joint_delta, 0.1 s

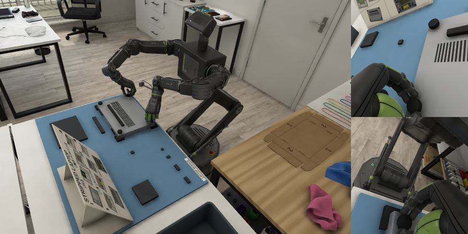R joints 94 24 -101 64 128 -104 -122, 472 -145 56, 0 0 -100, -96 27 0, 20, tips 15 29 125, 25 63 127, 6 63 126, -10 40 66, -21 39 60. L joints 108 30 -113 115 68 -92 125, 470 149 56, -1 0 -100, -76 -66 0, 21, tips 15 -27 124, 24 -64 125, 7 -63 126, -10 -40 66, -22 -39 60. Torso joints 257. Base. Camera 983 1070 954, -46 -62 -64, -83 55 7

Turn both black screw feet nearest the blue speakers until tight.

R499506502502504507515485t500509497i498494497m500496497r500500498l500500498 L501505499506494507489486t500498499i499503500m499502499r500501500l500500500 B500500500
